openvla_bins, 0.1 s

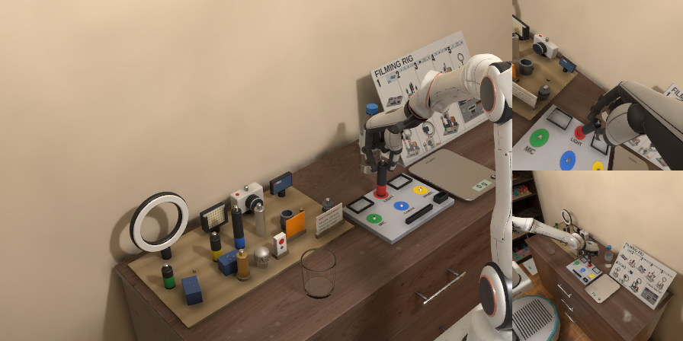R 336 -14 1690, 7 83 56, -63 -40 67, 0, tips 5 52 176, 39 80 178, 10 63 99, -14 59 88, -31 58 79. Base. Camera 1862, -7 -83 -55

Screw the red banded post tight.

128 128 128 128 128 128 0 129 128 128 128 128 128 128 128 128 128 128 128 128 128 128 128 128 128
